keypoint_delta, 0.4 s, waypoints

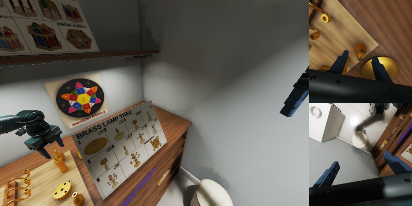R 406 149 222, 0 100 -1, -100 0 2, 110. L -509 468 343, 1 100 1, 18 -1 98, 58. Base. Head 1 29. Camera 566, 0 49 87, 100 0 0

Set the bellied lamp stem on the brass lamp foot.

R500500500 L500563499499499501499499500
